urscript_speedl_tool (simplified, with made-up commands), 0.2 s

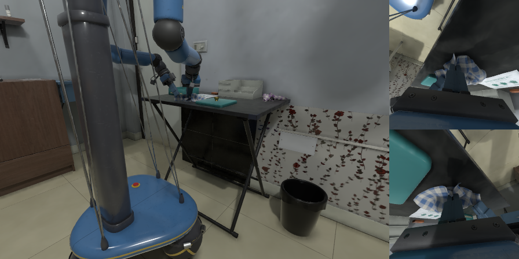R -34 139 1077, -14 84 53, -97 0 -25, 2. L -108 139 1119, 53 84 -12, 24 -1 97, 2. Base. Camera 922, 0 31 95, 100 0 0

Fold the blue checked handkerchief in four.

right: speedl(in_tool([-0.110, -0.044, -0.142, -0.13, 0.07, -0.20]), a=5)
right: rq_move(255)
left: speedl(in_tool([-0.081, 0.064, -0.152, 0.07, 0.05, 0.13]), a=5)
left: rq_move(245)
set_base([0.000, 0.000, 0.00])
